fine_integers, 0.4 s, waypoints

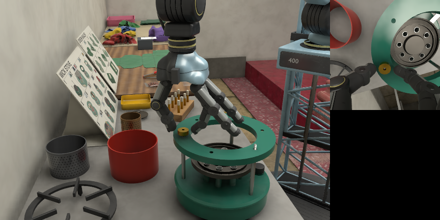R 773 -65 209, -1 1 -100, -43 90 1, 35, tips 0 -30 176, 30 125 157, 0 28 178, -30 122 159. Base. Camera 1301 381 540, -66 -64 -39, -68 73 -3
77260,-6533,20915,6965,-30562,-156,3507,0,-3029,17607,3034,12505,15656,0,2808,17765,-3034,12237,15911,0,0,0

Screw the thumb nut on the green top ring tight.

77309,-6517,20338,15726,-27084,-126,2299,0,-2529,17607,3034,12496,15664,0,2008,17784,-3034,12512,15649,-1,-1,0
